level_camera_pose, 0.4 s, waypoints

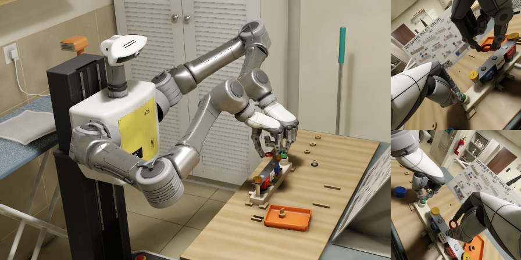R 177 813 1571, 4 100 0, 100 -4 -4, 11, tips 15 30 134, 17 68 136, 7 47 74, -11 45 66. L 237 861 1688, 6 100 -5, -75 7 65, 0, tips 17 -43 134, 18 -58 135, 7 -48 68, -11 -47 60. Base. Camera 954, -2 42 91, 100 6 0
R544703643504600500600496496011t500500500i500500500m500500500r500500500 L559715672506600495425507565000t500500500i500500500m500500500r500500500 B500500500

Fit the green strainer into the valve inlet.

R544703643504600500600496496000t501505499i500496499 L559717672t500494498i501507497
